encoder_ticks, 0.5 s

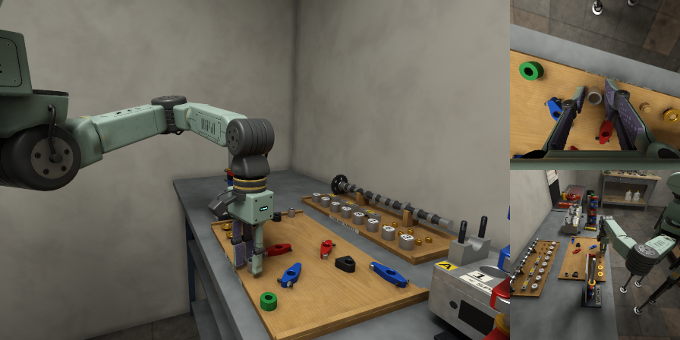R joints -23 101 90 129 81 82 86, 504 -249 39, 0 0 -100, 20 98 0, 32. Torso joints 617. Base. Camera 138 -583 327, 73 65 -21, 66 -75 0
1785,3201,3076,3516,2975,2987,3028,32,617,0,0,2048

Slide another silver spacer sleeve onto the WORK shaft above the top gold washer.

1785,3204,3070,3515,2968,2990,3030,16,617,0,0,2048
